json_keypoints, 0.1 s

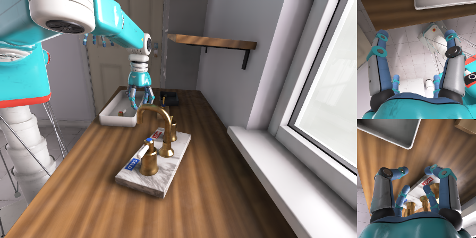R 369 -419 127, 0 -1 -100, 45 -89 1, 48, tips 0 -31 123, 31 0 123, 0 31 123, -30 0 123. L 412 74 299, 0 0 -100, 0 -100 0, 126, tips 0 73 123, 73 0 123, 0 -73 123, -73 0 123. Base. Camera 46 -966 379, 63 64 -44, 74 -67 9
{"right": {"points": [368.7, -418.1, 247.1, 353.7, -388.6, 126.8, 384.3, -449.4, 127.4], "thumb": [0.0, -30.7, 123.0], "index": [30.6, 0.0, 123.2], "middle": [0.0, 30.8, 123.3], "ring": [-30.5, 0.0, 123.1]}, "left": {"points": [412.4, 74.0, 418.8, 412.3, 0.9, 298.8, 412.3, 147.0, 298.8], "thumb": [0.0, 72.7, 123.1], "index": [72.8, 0.0, 123.1], "middle": [0.0, -72.8, 123.1], "ring": [-72.8, 0.0, 123.1]}, "base": [0.0, 0.0, 0.000]}

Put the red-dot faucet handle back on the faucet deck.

{"right": {"points": [367.2, -396.1, 240.0, 347.4, -368.7, 119.9, 387.3, -424.3, 120.1], "thumb": [0.0, -30.9, 123.0], "index": [30.9, 0.0, 123.3], "middle": [0.0, 31.1, 123.7], "ring": [-31.1, 0.0, 123.5]}, "left": {"points": [412.3, 74.1, 418.5, 412.2, 1.1, 298.5, 412.3, 147.2, 298.5]}, "base": [-0.1, 0.0, 0.000]}
